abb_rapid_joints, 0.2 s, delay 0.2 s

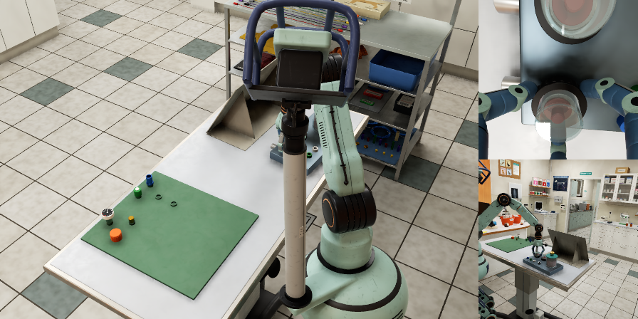R joints 16 28 99 2 46 163, 476 -141 56, 0 0 -100, -100 1 0, 50, tips 0 -32 146, 29 16 147, -29 17 146. Torso joints 282. Base. Camera -721 733 1225, 67 -37 -64, -49 -87 0
MoveAbsJ [16.1,27.5,99.2,2.5,46.3,162.7], vmax, fine, tool0;
g_MoveTo 50.4;
Set_thumb [0.0,-32.4,146.1];
Set_index [29.5,16.1,146.7];
Set_middle [-29.0,17.0,146.4];
Set_torso [282.1];
Set_base [0.0,0.0,0.0];

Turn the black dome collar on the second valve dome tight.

MoveAbsJ [16.1,27.5,99.2,2.5,46.4,168.2], vmax, fine, tool0;
g_MoveTo 35.8;
Set_thumb [0.0,-27.2,144.6];
Set_index [21.6,12.1,144.8];
Set_middle [-21.9,13.7,144.4];
Set_base [0.0,-0.2,0.0];
